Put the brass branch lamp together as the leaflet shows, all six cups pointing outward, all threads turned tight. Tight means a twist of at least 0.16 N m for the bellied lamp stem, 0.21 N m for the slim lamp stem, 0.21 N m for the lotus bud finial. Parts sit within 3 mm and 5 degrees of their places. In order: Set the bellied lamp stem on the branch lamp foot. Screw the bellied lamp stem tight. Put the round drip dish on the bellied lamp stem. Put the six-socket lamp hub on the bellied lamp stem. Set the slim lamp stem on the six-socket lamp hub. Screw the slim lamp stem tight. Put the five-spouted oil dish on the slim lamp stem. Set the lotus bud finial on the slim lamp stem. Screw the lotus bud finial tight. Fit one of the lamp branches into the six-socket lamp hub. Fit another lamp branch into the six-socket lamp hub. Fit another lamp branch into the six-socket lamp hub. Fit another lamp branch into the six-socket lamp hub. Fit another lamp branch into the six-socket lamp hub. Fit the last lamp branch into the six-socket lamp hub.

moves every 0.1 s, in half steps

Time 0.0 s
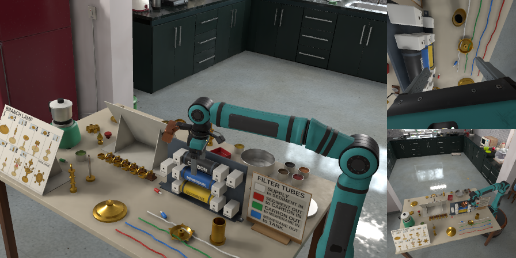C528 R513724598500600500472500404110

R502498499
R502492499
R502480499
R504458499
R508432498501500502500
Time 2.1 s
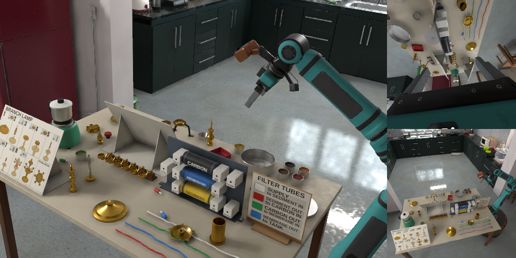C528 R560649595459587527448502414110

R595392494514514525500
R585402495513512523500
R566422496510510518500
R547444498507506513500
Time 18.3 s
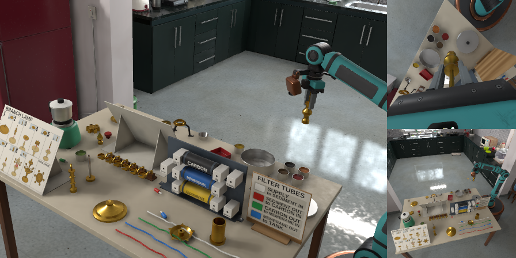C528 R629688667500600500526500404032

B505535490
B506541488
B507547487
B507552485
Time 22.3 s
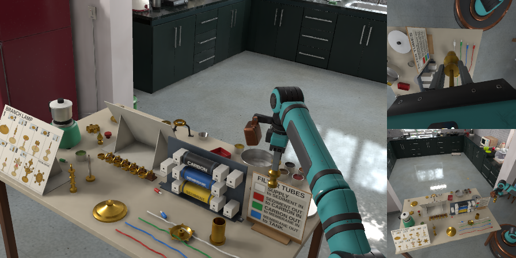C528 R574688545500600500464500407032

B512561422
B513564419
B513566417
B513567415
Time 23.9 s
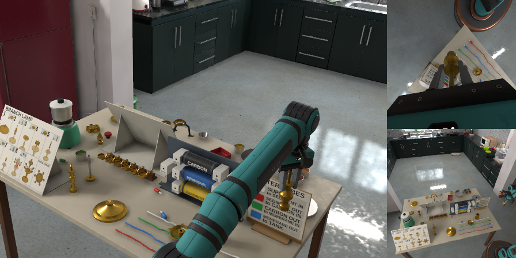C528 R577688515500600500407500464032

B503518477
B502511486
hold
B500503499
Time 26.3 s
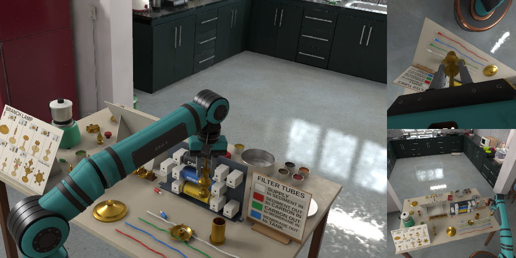C528 R513688529500600500401500489032

B505574474
B505575473
B505576473
B505578473
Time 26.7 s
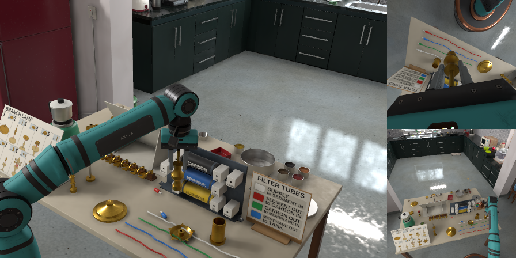C528 R491688537500600500400500496032

B506578473
B506579473
B505579472
B505578472
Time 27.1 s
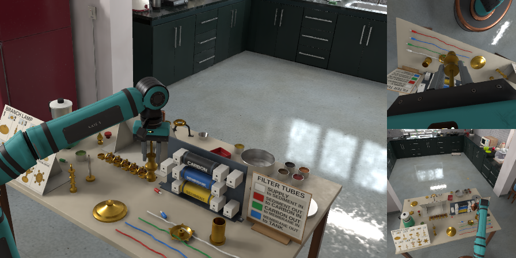C528 R469688548500600500400500505032

B505578473
B506577473
B505577473
B505575473
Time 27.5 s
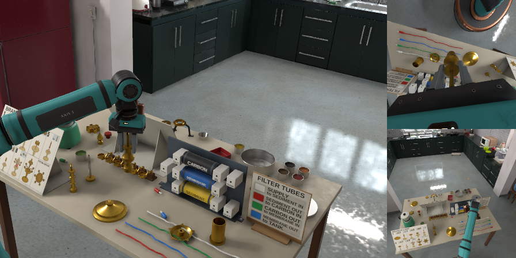C528 R449688561500600500401500512032

B505574474
B505572475
B505571475
B504569476
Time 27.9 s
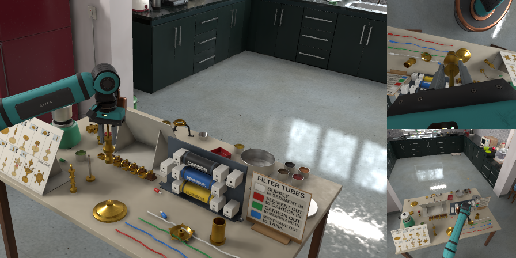C528 R431688573500600500402500520032

B504566477
B504563478
B504561478
B504558479
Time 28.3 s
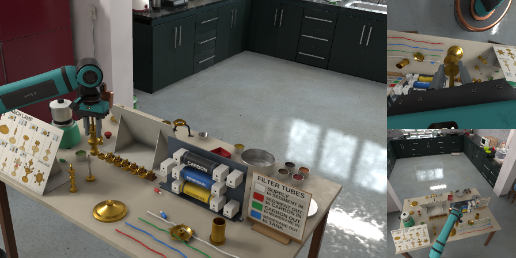C528 R416688585500600500403500526032

B504555481
B503551482
B502548483
B502545485
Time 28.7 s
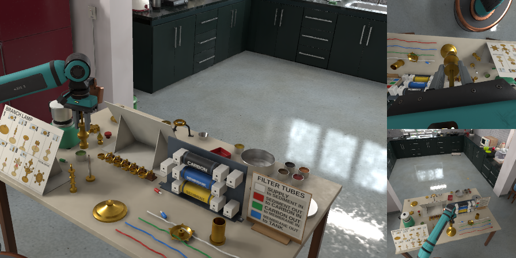C528 R405688596500600500405500531032

B503541486
B502537487
B502532488
B501528490
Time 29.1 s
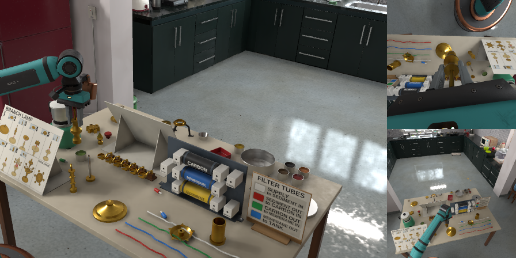C528 R397687604500600500406500534032

B501524491
B501521493
B501516495
B501511496
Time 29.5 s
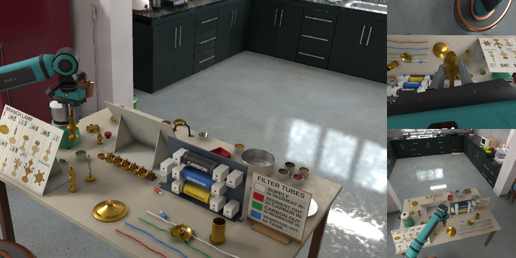C528 R393688608500600500407500536032

B500507497
hold
hold
hold
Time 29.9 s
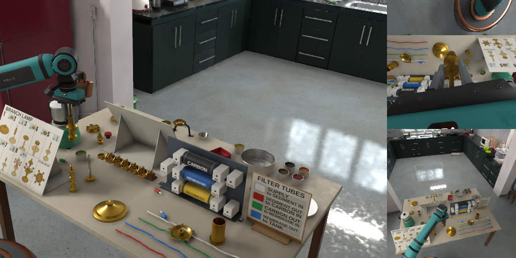C528 R392688609500600500407500537032

hold
hold
R502502499500494500500
R507512502500488500500
R516528502500476500500
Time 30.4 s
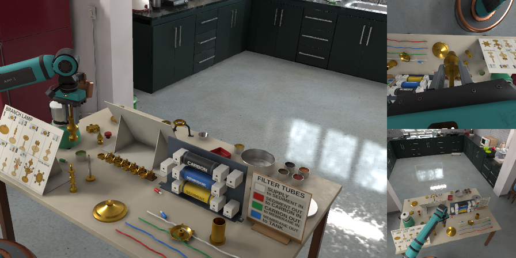C528 R393689609500600500406500533032

R522542503500466500500
R530552503500458500500
R534558503500454500500
R536562505500450500500
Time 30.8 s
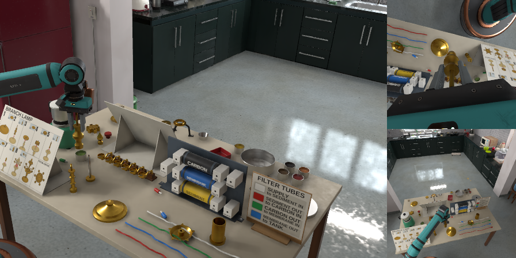C528 R398698609500600500401500511032

R535564505500448500500
R535566505500448500500
R536564504500448500500
R536564505500448500500
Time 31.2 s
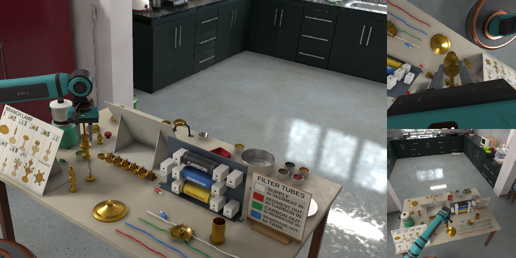C528 R404709610500600500402500482032

R536564503500448500500
R536566504500448498500
R536564504501450498500
R535564505500450500500
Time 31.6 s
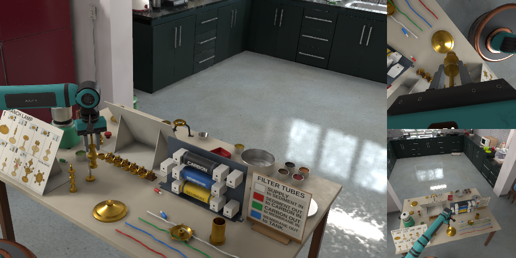C528 R411720611500600500411500455032

R533564504500450500500
R534566505500448500500
R533566504500448500500
R532564504500448500500
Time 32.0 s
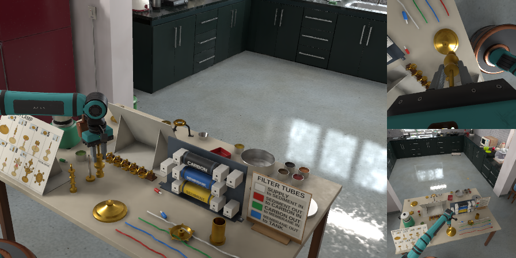C528 R416731612500600500427500432032

R529564504500448500500
R527564504500448500500
R525564505500448500500
R522564503500448500500
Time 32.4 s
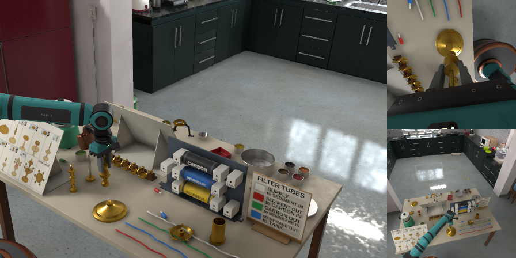C528 R421743612500600500449500414032

R520564502500450500500
R514560501500452500500
R509556500500456500500
R503548501500468500500
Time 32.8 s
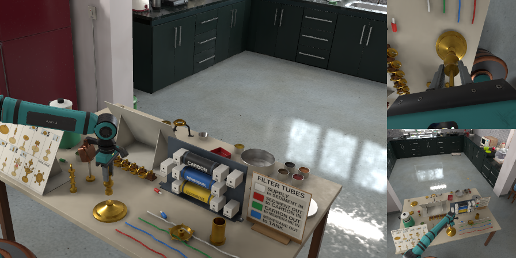C528 R424753612500600500474500404032

R501542502500480500500
R498528500
hold
hold
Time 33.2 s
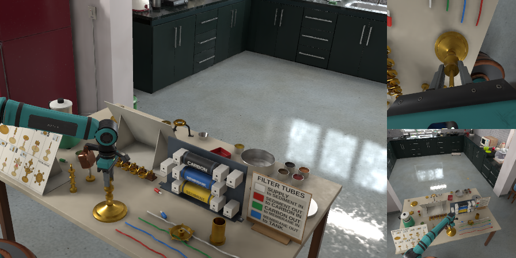C528 R424758612500600500479500402032

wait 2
R498500500
R498504500
R498510500
R496512501
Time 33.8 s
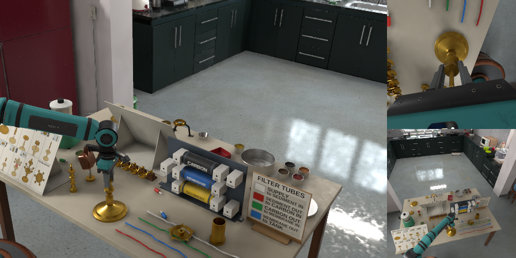C528 R424759612500600500479500402032

R496512501
R496512501500506498500
R498508500500544498500
R498502500500586500500
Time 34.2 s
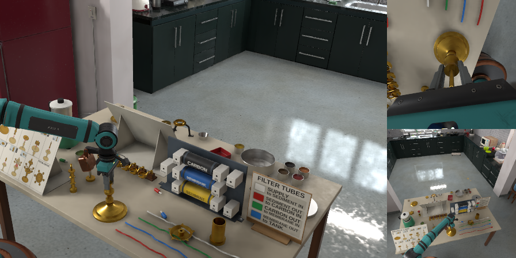C528 R424762612500600500474500403032

R496498499500622500500
R497498499500638500500
R497496499500642500500
R497496500500644500500
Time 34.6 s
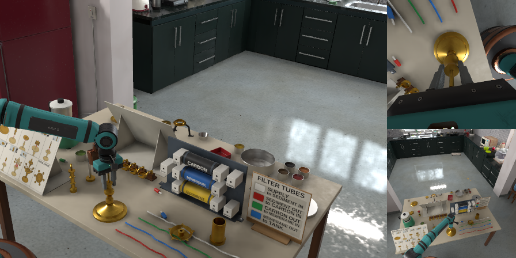C528 R424762612500600500418500443032

R497496500500644500500
R497496501500646500500
R498496502500644500500
R496496502500644500500
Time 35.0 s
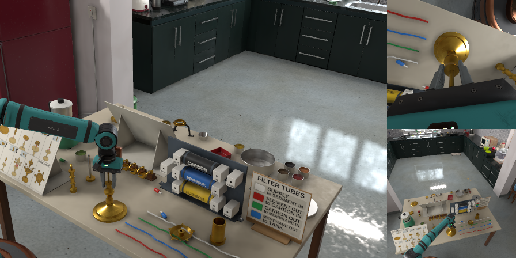C528 R424762612500600500402500518032

R496496501500644500500
R498496501500646500500
R498496501500646500500
R499496501500646500500
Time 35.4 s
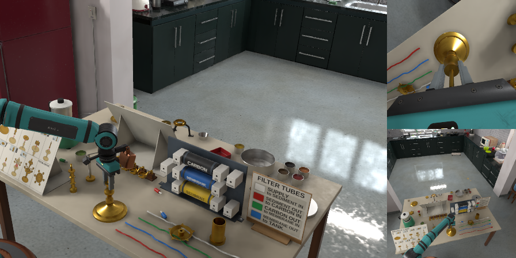C528 R424762612500600500445500583032

R497496501500644500500
R497496501500644500500
R498496502500644500500
R498496502500644500500
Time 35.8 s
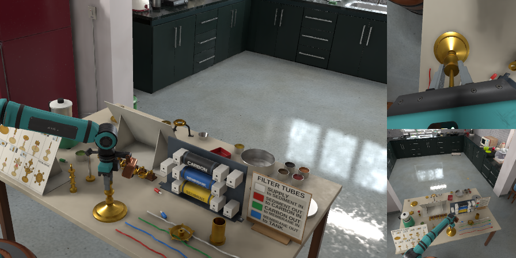C528 R424762612500600500521500598032

R498496500500646500500
R498496501500646500500
R498496501500646500500
R500496500500644500500
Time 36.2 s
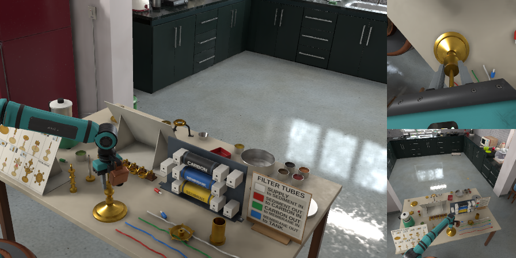C528 R424762613500600500585500553032

R498496499500644500500
R498496499500644500500
R498496500500644500500
R498496500500644500500
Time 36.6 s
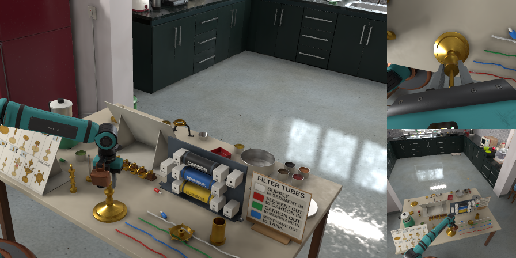C528 R424762613500600500597500477032

R498496499500646500500
R497496499500638500500
R497496500500602500500
hold
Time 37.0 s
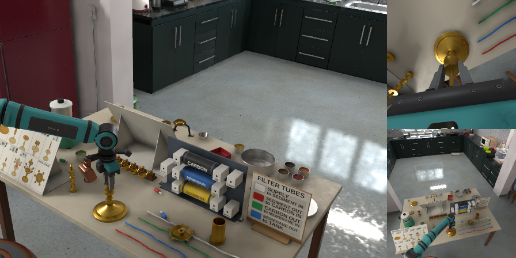C528 R424762613500600500556500417032

hold
hold
hold
hold
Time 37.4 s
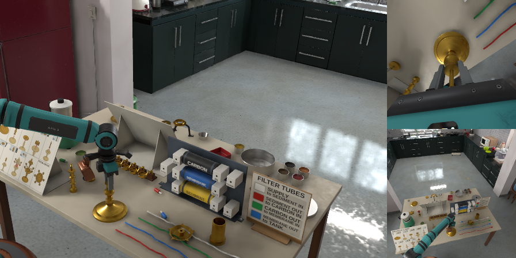C528 R424762613500600500547500412032

R497498501500500500510
hold
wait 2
R498498499
hold
